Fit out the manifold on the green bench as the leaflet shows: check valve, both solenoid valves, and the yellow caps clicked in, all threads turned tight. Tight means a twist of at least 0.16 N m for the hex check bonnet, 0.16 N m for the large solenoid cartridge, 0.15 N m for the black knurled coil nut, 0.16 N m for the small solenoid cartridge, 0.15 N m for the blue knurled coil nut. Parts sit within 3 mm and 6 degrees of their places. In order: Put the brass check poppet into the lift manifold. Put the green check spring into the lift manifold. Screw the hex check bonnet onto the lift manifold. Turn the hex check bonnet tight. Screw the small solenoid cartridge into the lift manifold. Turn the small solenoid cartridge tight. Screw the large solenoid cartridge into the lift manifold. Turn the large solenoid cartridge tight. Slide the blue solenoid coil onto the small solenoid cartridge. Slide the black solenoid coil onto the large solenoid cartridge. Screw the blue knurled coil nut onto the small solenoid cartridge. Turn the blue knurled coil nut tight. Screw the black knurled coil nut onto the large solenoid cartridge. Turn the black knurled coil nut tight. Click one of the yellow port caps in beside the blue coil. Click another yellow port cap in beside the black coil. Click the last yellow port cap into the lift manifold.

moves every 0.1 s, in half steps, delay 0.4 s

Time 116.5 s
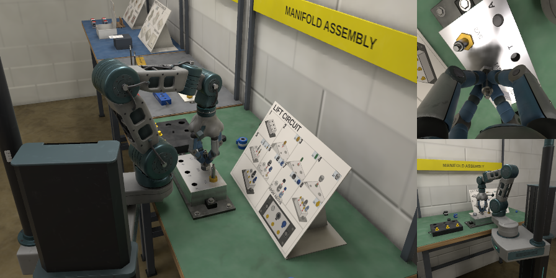C530 R505671526500600500452500588010t500486657i515500657m500515657r486500657e447590485

R499498503500622500500
R501498502500620500500
R502498504500620500500
R502498504500622500500
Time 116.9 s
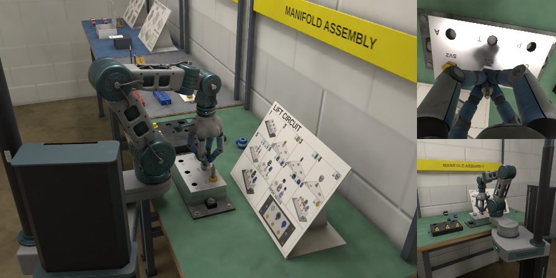C530 R504671526500600500538500593010t500486657i515500657m500515657r486500657e443590492

R502498504500622500500
R502498504500622500500
R503498501500622500500e491496534
R503498501500622500500
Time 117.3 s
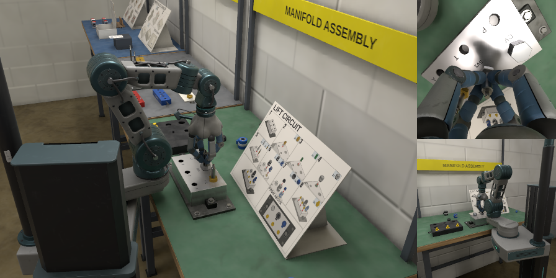C530 R504671526500600500595500530010t500486657i515500656m500515657r486500657e439591501

R503498501500622500500
R503498501499622498500
R503498501499622498500
R503498501500622500500
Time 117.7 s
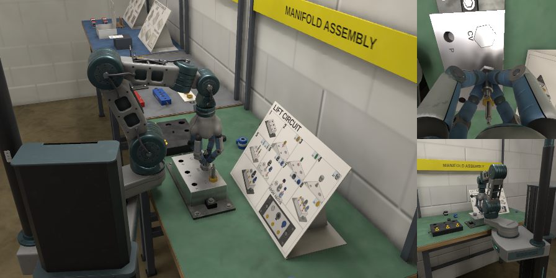C530 R504671526500600500583500445010t500486657i515500656m500515657r486500657e436590509

R502498499500622500500
R502498499500622500500e499496519
R500498500500622500500t500518489i473500482m500472482r528500481
R500498500500622500500t500506497i490500495m500490495r510500495
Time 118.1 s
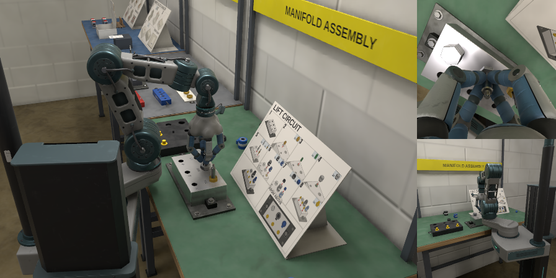C530 R504671526500600500510500400010t500486657i515500656m500515657r486500657e435589517

R500498500498614501500t500499500i501500500m500501500r499500500
R500498500498574501500t500497500i503500500m500503500r497500500
Rt500495500i505500500m500505500r495500500
Rt500494500i506500500m500505500r494500500
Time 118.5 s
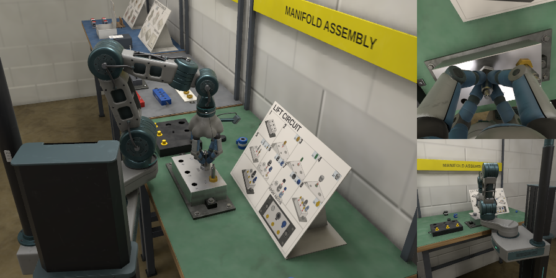C530 R504671526500600501429500429010t500486657i515500656m500516657r486500657e435588522

Rt500495500i504500500r495500500
R500500500500500500500i502500500m500501500r497500500
hold
hold
